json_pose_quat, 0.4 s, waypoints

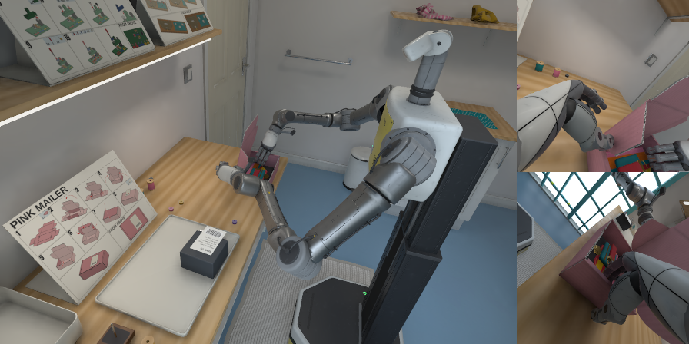R 582 -319 39, 31 3 -95, 2 100 4, 56, tips 13 15 134, 25 86 135, 6 87 135, -11 87 131. L 645 -47 137, 1 -91 -41, -100 -1 0, 54, tips 13 -17 134, 25 -87 136, 6 -87 136, -11 -88 131. Base. Camera 294 1006 851, 19 -81 -55, -96 -27 7
{"right": {"position": [0.582, -0.319, 0.039], "rotation": [0.158, 0.014, 0.987, 0.018], "gripper": 0.056, "thumb": [0.013, 0.015, 0.134], "index": [0.025, 0.086, 0.135], "middle": [0.006, 0.087, 0.135], "ring": [-0.011, 0.087, 0.131]}, "left": {"position": [0.645, -0.047, 0.137], "rotation": [0.381, 0.597, -0.592, 0.384], "gripper": 0.054, "thumb": [0.013, -0.017, 0.134], "index": [0.025, -0.087, 0.136], "middle": [0.006, -0.087, 0.136], "ring": [-0.011, -0.088, 0.131]}, "base": [0.000, 0.000, 0.000]}

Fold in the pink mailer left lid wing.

{"right": {"position": [0.582, -0.321, 0.028], "rotation": [0.157, 0.012, 0.988, 0.005], "gripper": 0.055, "thumb": [0.012, 0.015, 0.134], "index": [0.027, 0.086, 0.136], "ring": [-0.011, 0.088, 0.131]}, "left": {"position": [0.642, -0.092, 0.140], "rotation": [0.383, 0.596, -0.592, 0.384], "gripper": 0.059, "thumb": [0.012, -0.012, 0.134], "index": [0.025, -0.086, 0.136], "middle": [0.006, -0.087, 0.135], "ring": [-0.011, -0.087, 0.131]}}
